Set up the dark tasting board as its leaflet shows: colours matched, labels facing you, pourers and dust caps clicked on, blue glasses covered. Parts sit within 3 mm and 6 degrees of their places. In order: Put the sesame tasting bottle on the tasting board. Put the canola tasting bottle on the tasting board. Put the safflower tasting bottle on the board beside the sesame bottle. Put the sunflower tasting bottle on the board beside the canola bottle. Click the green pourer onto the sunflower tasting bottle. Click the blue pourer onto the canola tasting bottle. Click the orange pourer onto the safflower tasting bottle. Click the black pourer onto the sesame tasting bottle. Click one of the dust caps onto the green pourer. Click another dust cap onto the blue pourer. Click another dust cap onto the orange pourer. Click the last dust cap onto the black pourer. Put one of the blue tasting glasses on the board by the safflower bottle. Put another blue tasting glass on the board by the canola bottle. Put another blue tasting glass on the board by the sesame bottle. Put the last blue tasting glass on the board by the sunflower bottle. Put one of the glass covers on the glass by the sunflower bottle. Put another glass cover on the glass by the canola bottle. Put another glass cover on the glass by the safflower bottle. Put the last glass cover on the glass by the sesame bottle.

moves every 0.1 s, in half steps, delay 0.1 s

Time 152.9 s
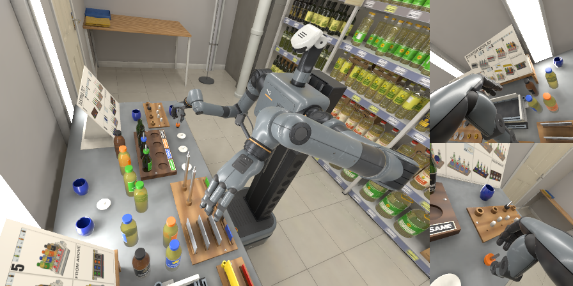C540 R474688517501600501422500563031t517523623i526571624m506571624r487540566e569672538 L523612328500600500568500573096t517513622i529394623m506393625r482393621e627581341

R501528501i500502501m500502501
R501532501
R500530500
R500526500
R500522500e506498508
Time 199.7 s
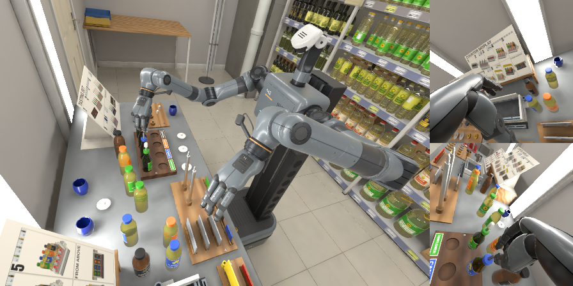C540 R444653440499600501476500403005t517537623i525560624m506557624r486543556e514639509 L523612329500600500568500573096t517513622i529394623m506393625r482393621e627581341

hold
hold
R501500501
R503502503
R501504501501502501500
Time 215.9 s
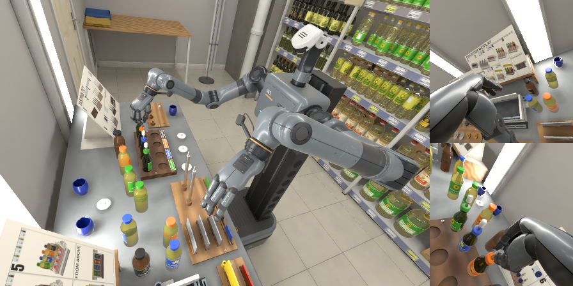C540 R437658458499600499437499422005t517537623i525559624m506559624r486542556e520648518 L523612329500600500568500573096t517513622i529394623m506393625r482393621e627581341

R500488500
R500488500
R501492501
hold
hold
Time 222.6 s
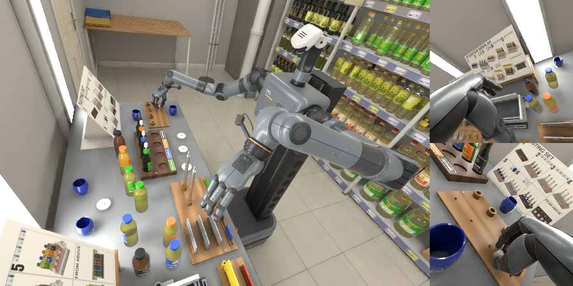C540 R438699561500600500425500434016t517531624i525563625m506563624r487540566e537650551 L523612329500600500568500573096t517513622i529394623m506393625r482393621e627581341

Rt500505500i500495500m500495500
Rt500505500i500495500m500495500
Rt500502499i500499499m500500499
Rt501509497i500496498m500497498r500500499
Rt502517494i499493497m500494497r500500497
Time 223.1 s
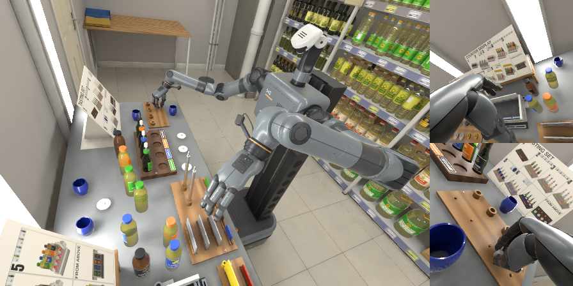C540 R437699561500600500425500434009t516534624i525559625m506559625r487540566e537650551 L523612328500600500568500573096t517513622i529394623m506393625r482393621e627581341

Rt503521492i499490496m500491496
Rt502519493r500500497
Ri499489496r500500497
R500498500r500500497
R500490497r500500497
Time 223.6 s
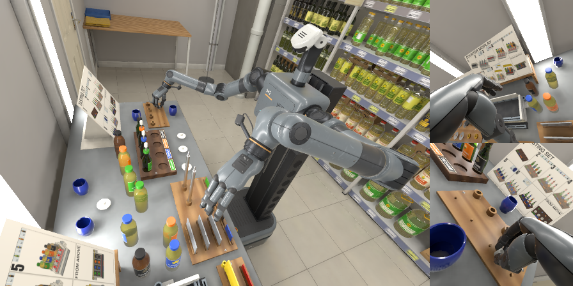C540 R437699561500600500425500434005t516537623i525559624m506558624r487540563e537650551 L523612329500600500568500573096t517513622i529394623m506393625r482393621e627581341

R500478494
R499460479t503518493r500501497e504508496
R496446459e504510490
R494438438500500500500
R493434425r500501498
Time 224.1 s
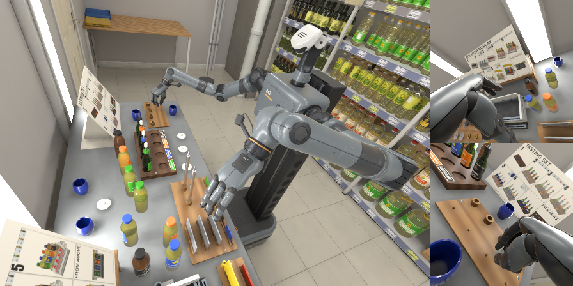C540 R437689555499600500425500434005t516537623i525559624m506558624r487541558e537651550 L523612329500600500568500573096t517513622i529394623m506393625r482393621e627581341

R491436418
R491436415
R493440414
R493442411
R491446410500500500500
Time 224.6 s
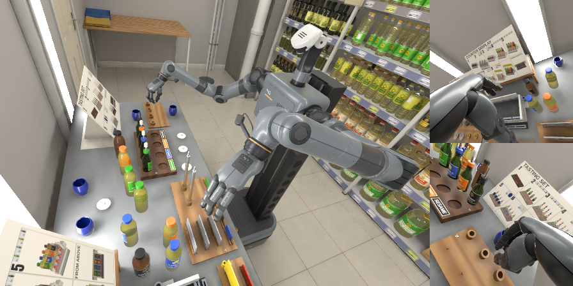C540 R435674535499600501425500434005t517537623i525559624m506558624r487542556e535652546 L523612329500600500568500573096t517513622i529394623m506393625r482393621e627581341

R490446408
R491448407
R491448407
R491450407
R490452405
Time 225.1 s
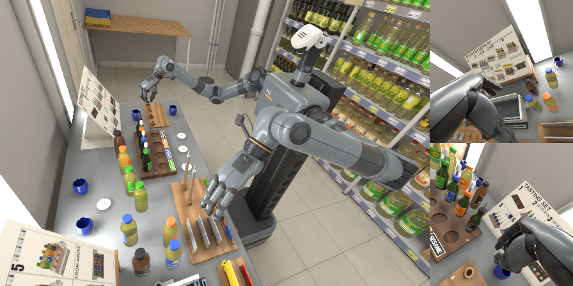C540 R432659510499600501425500434005t517537623i525559624m506558624r487542556e528650538 L523612329500600500568500573096t517513622i529394623m506393625r482393621e627581341

R490458402
R490466402
R493478411
R493488422
R494500449
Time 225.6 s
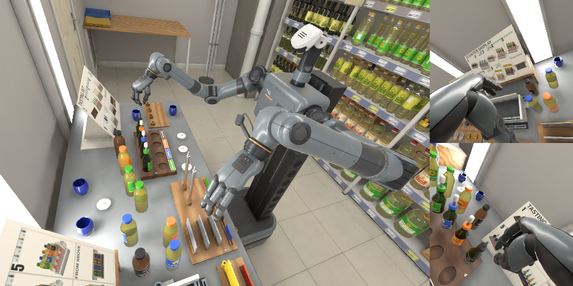C540 R430649484500600501425500434005t517537623i525559624m506558624r487542556e519645526 L523612328500600500568500573096t517513622i529394623m506393625r482393621e627581341

R498508473
R500508492
hold
hold
hold
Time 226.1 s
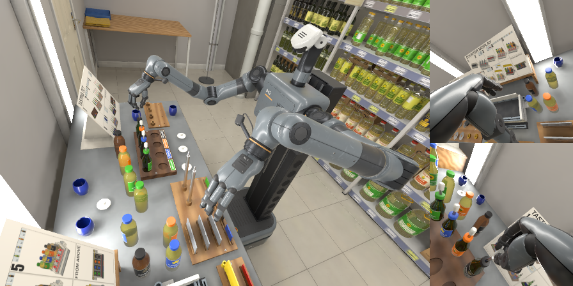C540 R429650477499600500425500434005t517537623i525559624m506558624r487542556e518644522 L523612329500600500568500573096t517513622i529394623m506393625r482393621e627581341

R503504500
R507508501
R504512501
R501514501
R499516501
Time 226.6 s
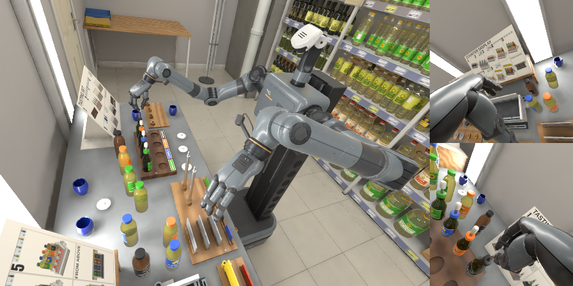C540 R430652477499600500425500434005t517537623i525559624m506558624r487542556e519646523 L523612329500600500568500573096t517513622i529394623m506393625r482393621e627581341

R497514500
R496512499
R494510500
R494510500
R497508500
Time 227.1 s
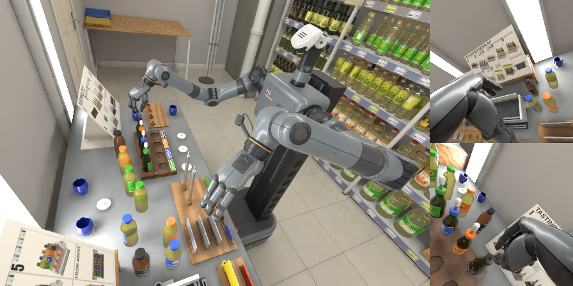C540 R428656477499600500425500434005t517537623i525559624m506558624r487542556e520646522 L523612329500600500568500573096t517513622i529394623m506393625r482393621e627581341

R499506501
hold
R500500500
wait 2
R503504500
R503508500
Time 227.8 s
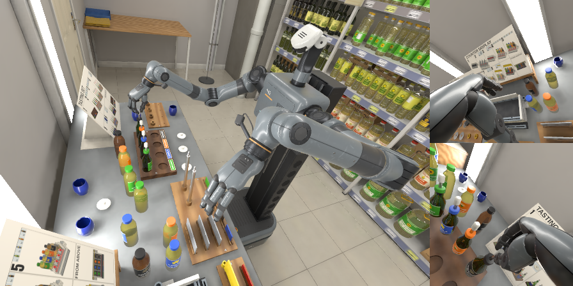C540 R428657477499600500425500434005t517537623i525559624m506558624r487542556e520647522 L523612328500600500568500573096t517513622i529394623m506393625r482393621e627581341

R503514500
R501516501
R501518501
R500522500
hold
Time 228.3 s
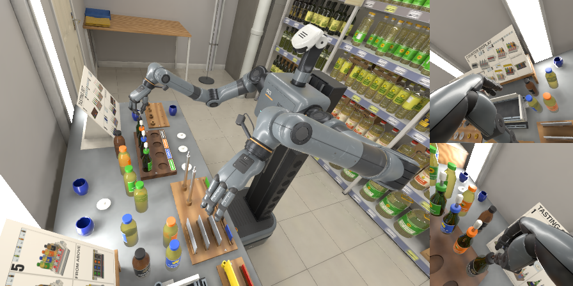C540 R429659477498600500425499434004t517537623i525559624m506558624r487542556e521648523 L523612329500600500568500573096t517513622i529394623m506393625r482393621e627581341

R499518501
R499508501
R499498501
R500492500
R501488501
R501486501
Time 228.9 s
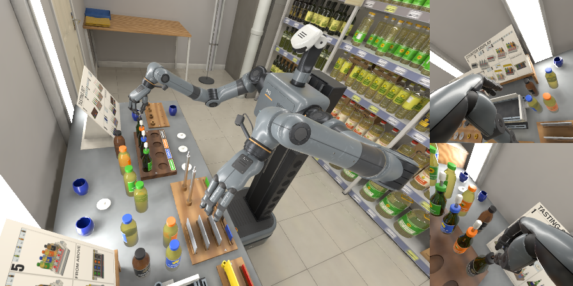C540 R429658477500600500425500434005t517537623i525559624m506558624r487542556e520647523 L522612328500600500568500573096t517513622i529394623m506393625r482393621e627581341

hold
hold
hold
R500506500500506500500e506508491
R500510500500510500500
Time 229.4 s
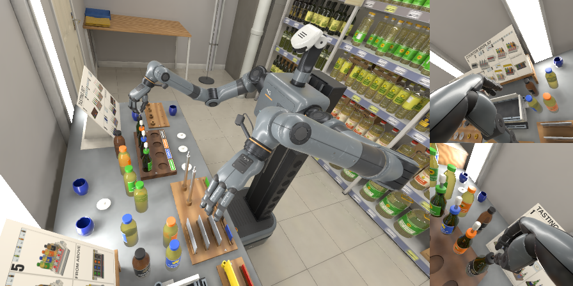C540 R429657477499600500425500434005t517537623i525559624m506558624r487542556e520647523 L523612328500600500568500573096t517513622i529394623m506393625r482393621e627581341

R501510499500508500500
R501506499t502513495i499492497m500494497r500501500
Rt501504499i500497499m500498499
Rt500499500i500501500m500501500r500499500
R500504500t500499500i500502500m500502500r500499500
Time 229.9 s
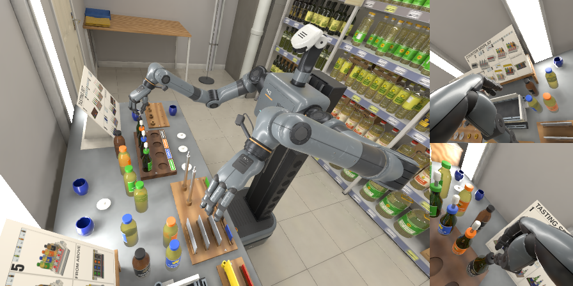C540 R429658477499600500421499438005t517536623i525559624m506558624r486543556e521649521 L523612328500600500568500573096t517513622i529394623m506393625r482393621e627581341

Rt500499500i500502500m500502500
Rt500498500i500502500m500503500
Rt500495500i500505500m500505500r500500502
Rt500494500m500505501r500499505
Ri500502500m500503501r500499505
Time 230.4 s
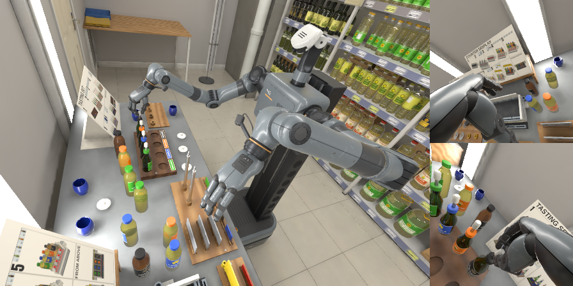C540 R429659477499600500421500438013t517533623i525563624m506562624r487542557e521649522 L523612328500600500568500573096t517513622i529394623m506393625r482393621e627581341

Rt500498500r500499506
Rr500499506
hold
hold
R500492500
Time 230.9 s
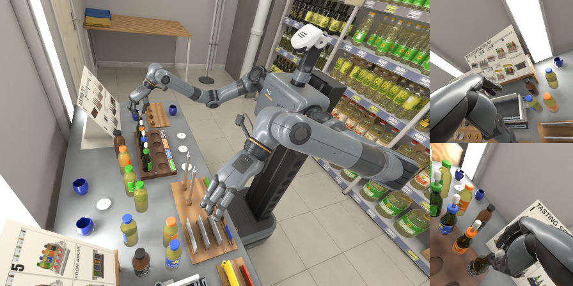C540 R429659477499600500421500438020t516529623i525565624m506565625r487540566e521649522 L523612328500600500568500573096t517513622i529394623m506393625r482393621e627581341

R500482500t500497500i500503500m500503500
R500466503t500491500i501509500m500509500
R497450506500502500500t500486500i501514500m500514500
R493440518500508500500t500483500i502517500m500517500
R486442534500512500500t500485500i501514500m500514500
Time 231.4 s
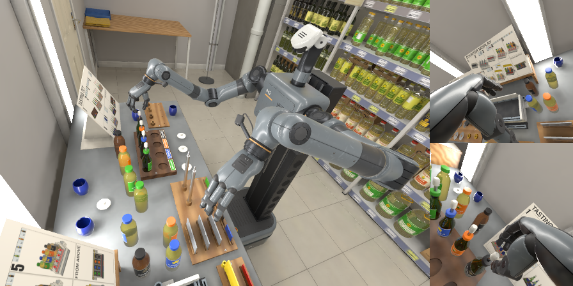C540 R429652477499600500421500439035t516521624i526573624m506573625r487540566e519646521 L523612328500600500568500573096t517513622i529394623m506393625r482393621e627581341

R479460552500518500500
R472486568500522500500
R469518576500524500500
R468542578500526500500
R468554578500528500500
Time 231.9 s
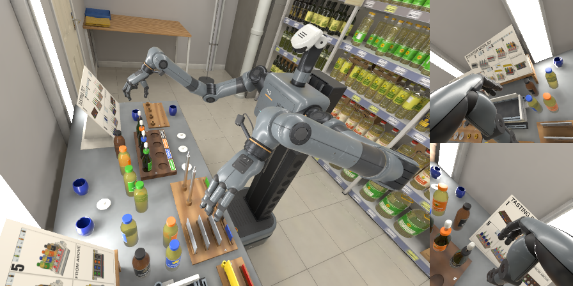C540 R423645492500600500412500453063t516507624i527586624m506587625r487540566e517642525 L523612328500600500568500573096t517513622i529394623m506393625r482393621e627581341

R469560576500526500500
R471564572501524501500
R471566569501524501500
R472572565501522501500
R476576558501520501500
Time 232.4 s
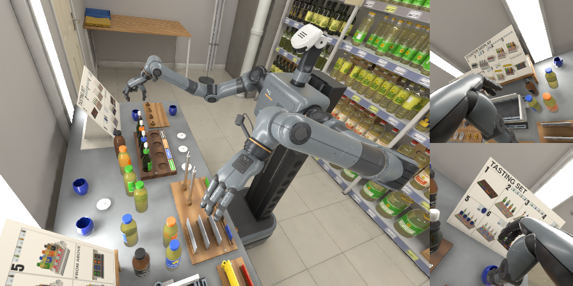C540 R414662512500600500403500476064t516506624i527587624m506587625r487540566e520644530 L523612329500600500568500573096t517513622i529394623m506393625r482393621e627581341

R480580548500518500500
R485576538500514500500
R490560521
R494540509501502501500
R499518501
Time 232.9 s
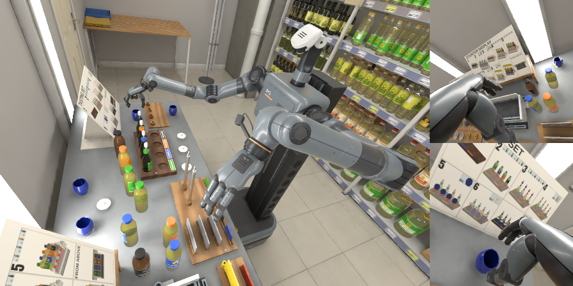C540 R409682524501600500401501489064t516506624i527587624m506587625r487540566e521646530 L523612329500600500568500573096t517513622i529394623m506393625r482393621e627581341

hold
hold
hold
R501506499499500501500
R501514499
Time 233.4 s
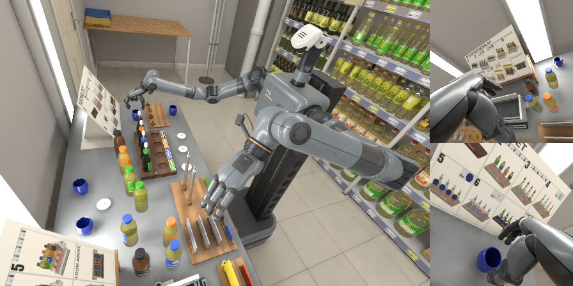C540 R409684524500600501401500489064t516506624i527587624m506587625r487540566e521646530 L523612329500600500568500573096t517513622i529394623m506393625r482393621e627581341

R501522499
R500528500
R500532500
R500530500
R500528500
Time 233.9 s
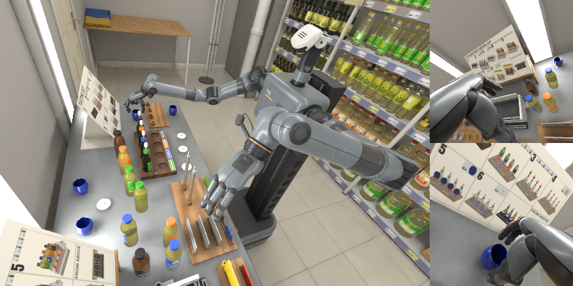C540 R409691524500600500401500489064t516506624i527587624m506587625r487540566e522647529 L523612329500600500568500573096t517513622i529394623m506393625r482393621e627581341

R500522500
R501514501
R501510501t500504500i500496500m500497500
R500508500t500506500i499494500m500495500
Rm500495500
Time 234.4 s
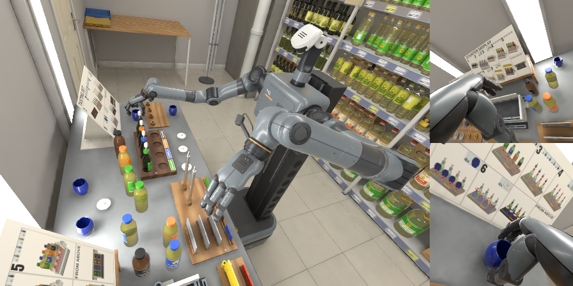C540 R409696524500600500401500489058t516509624i527583624m506584625r487540566e522648528 L523612329500600500568500573096t517513622i529394623m506393625r482393621e627581341

Rt500505500i499495500m500495500
Rt500504500i500495500m500495500
Rt500499500m500495500
Ri500501500m500498500
Rt501506500i500498500m500498499
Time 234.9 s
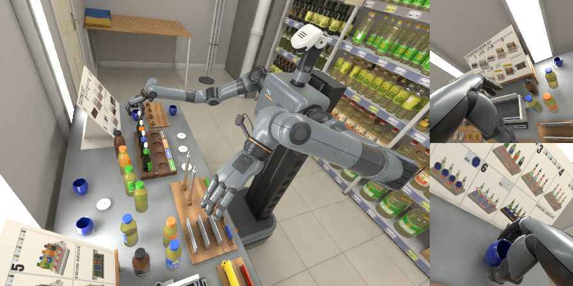C540 R409696524500600500401500489052t516511624i526579625m506579625r487540566e522648528 L523612328500600500568500573096t517513622i529394623m506393625r482393621e627581341

Rt501513499i500496500m500497499r500500498
Rt501517498i499493499m500494498r500500497
hold
Rt501515498i499491499m500492498r500500497
Rr500500497
hold
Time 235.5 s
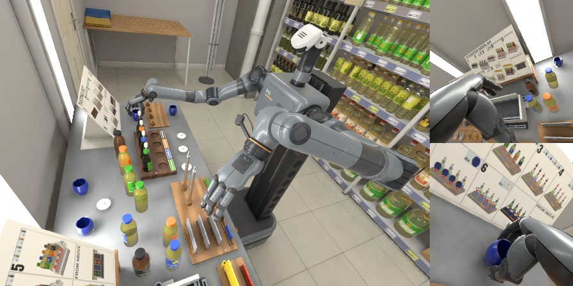C540 R409696524500600500401500489049t516514623i526579624m506579624r487540563e522648528 L523612329500600500568500573096t517513622i529394623m506393625r482393621e627581341

R506492500500502500500r500500497
R513480496500504500500
R531466489500506500500
R552454481500510500500r500501498
R569450476500514500500
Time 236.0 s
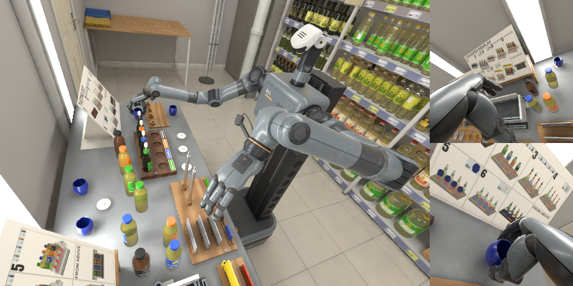C540 R415689522499600500400499494049t516513623i526579625m506578624r487540559e528653531 L522612329500600500568500573096t517513622i529394623m506393625r482393621e627581341

R578448470500516500500
R582458463499518499500r500501499
R585470454499520499500
R582482446500520497500
R578490436500522497500r500501499
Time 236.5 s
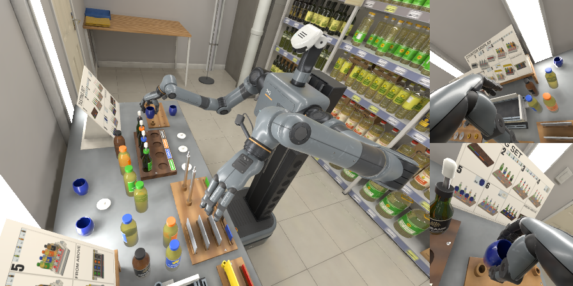C540 R437679511499600500401499512049t516513623i526579625m506578624r487542557e542665530 L523612329500600500568500573096t517513622i529394623m506393625r482393621e627581341

R566494425501524499500
R556496415501524499500
R542500407500522497500
R531504401499522499500
R519508398500522500500e481494453
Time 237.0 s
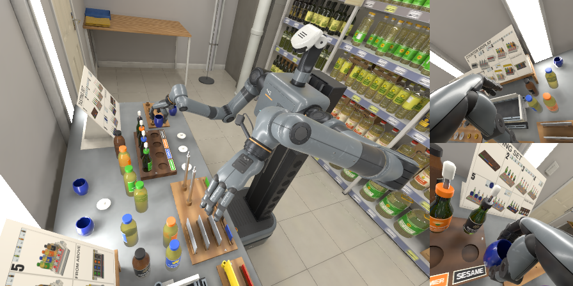C540 R450679491499600500405499531049t516513623i526579625m506578624r486542556e547669520 L523612329500600500568500573096t517513622i529394623m506393625r482393621e627581341

R512512400501520499500e469486466
R505516407501518499500e463480472
R503518418499516499500e469482469
R500516443499510499500e479486476
R501514467500506500500e489492489
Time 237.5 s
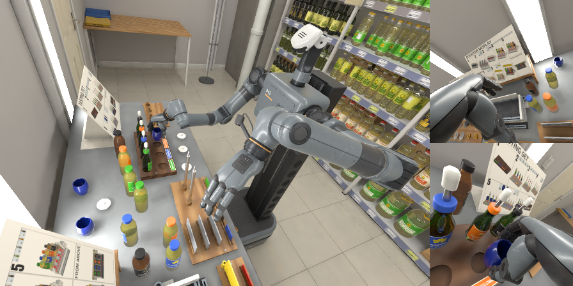C540 R453683467500600501412500547049t516513623i526579625m506578624r486542556e541666510 L523612328500600500568500573096t517513622i529394623m506393625r482393621e627581341

R501508487
R500502497
hold
hold
R501502501497500500500
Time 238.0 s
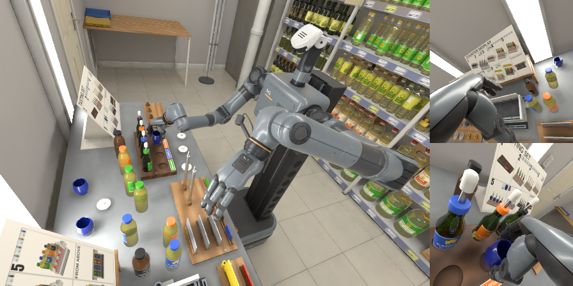C540 R453684464500600501413499549049t516513623i526579625m506578624r486542556e539664508 L523612329500600500568500573096t517513622i529394623m506393625r482393621e627581341

R503508500
R503512500499500499500
R501514501
R500514503
R500512503
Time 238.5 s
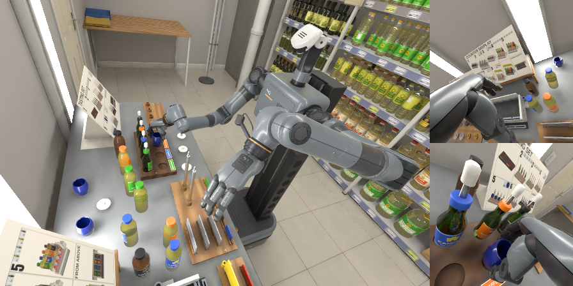C540 R453687464500600499413501549049t516513623i526579625m506578624r486542556e540665508 L523612328500600500568500573096t517513622i529394623m506393625r482393621e627581341

R500510503
R499510504
R500512503
R500514500
hold
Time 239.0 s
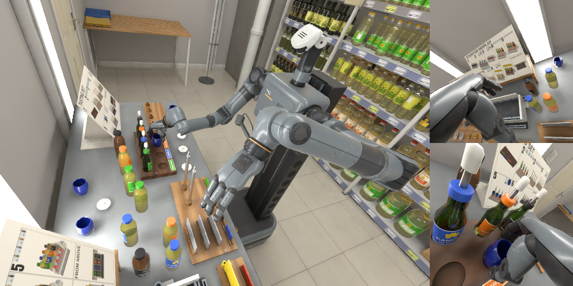C540 R453690464500600500413500549049t516513623i526579625m506578624r486542556e541666509 L523612329500600500568500573096t517513622i529394623m506393625r482393621e627581341

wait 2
R500504503t500512499i500494500m500495500
Rt500504500i500498500m500498500
Rt500499500i500501500m500501500
Rt500499500i500501500m500501500
Rt500498500i500502500m500502500
Rt500498500i500502500m500503500
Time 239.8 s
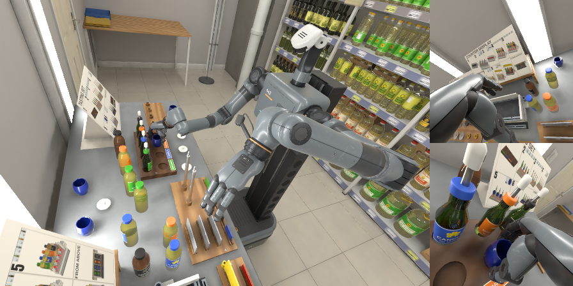C540 R453691464500600500413500549052t516511624i527580625m506580624r486542556e541666509 L523612328500600500568500573096t517513622i529394623m506393625r482393621e627581341

Rt500496500i500504500m500504500
hold
Rt500498500i500503500m500503500r500499503
Rt501500500r500499505
Rr500499505
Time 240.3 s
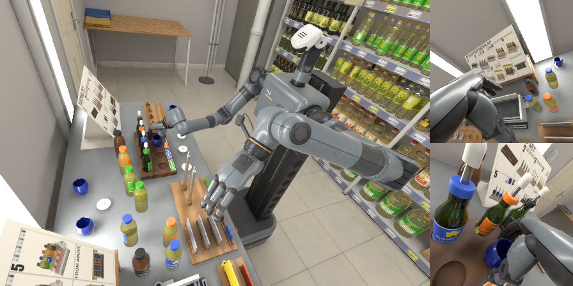C540 R453691465500600500413500549060t516507624i527584625m506584624r487542558e541666509 L523612328500600500568500573096t517513622i529394623m506393625r482393621e627581341

Rr500499506
Rt500501500r500499505
Rr500499504
hold
R500498500r500500501
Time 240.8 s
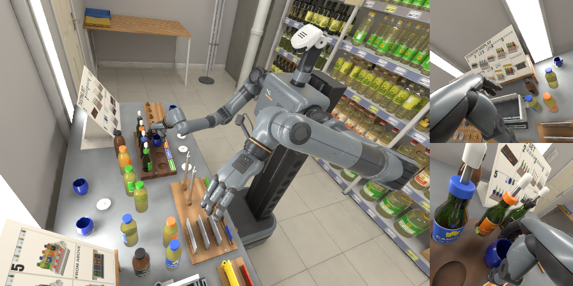C540 R453691464500600500413500549060t517508624i527585625m506585624r487540566e541666509 L523612328500600500568500573096t517513622i529394623m506393625r482393621e627581341

R500492500r500500501
R500484500
R500470500
R500458500
R501444499
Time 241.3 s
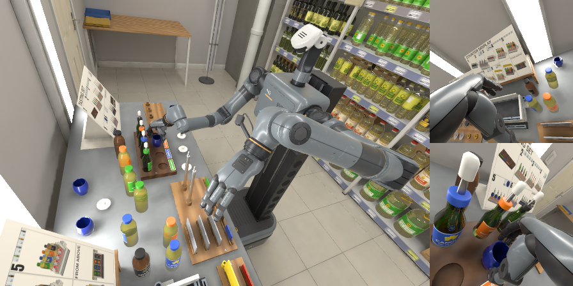C540 R453685465500600499413500549060t517508624i527585625m506585624r487540567e540665508 L523612328500600500568500573096t517513622i529394623m506393625r482393621e627581341

R501432499
R500418500e472480492
R500408500e465474490
R500404500
R500402500
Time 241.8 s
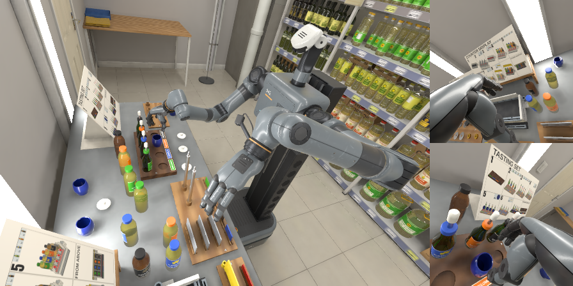C540 R453665464500600499413500549060t517508624i527585625m506585624r487540567e534661506 L523612329500600500568500573096t517513622i529394623m506393625r482393621e627581341

R500398500e467466465
R499400499500500500500e490472422
R499406499e507470394
R501414499e508464398
R503436500e504466431
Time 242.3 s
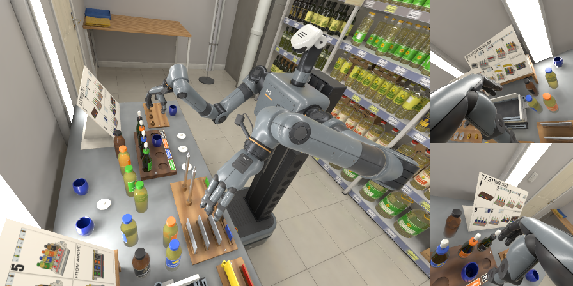C540 R453639464500600498413501549060t517508624i527585625m506585624r487540567e529653490 L523612328500600500568500573096t517513622i529394623m506393625r482393621e627581341

R501460501e501476459
R499482501e501488482
R499494501
hold
hold
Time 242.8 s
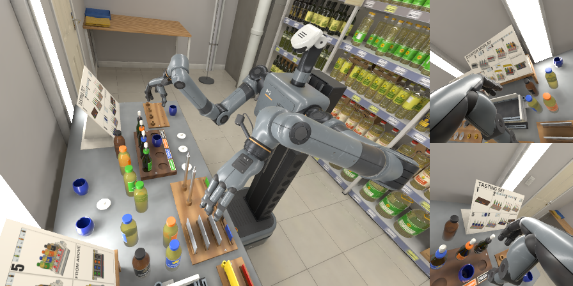C540 R453632464500600499413501549060t517508624i527585625m506585624r487540567e530647480 L523612329500600500568500573096t517513622i529394623m506393625r482393621e627581341

hold
B501500506
B504500516
B507500530
R500500494 L501502496 B509500541
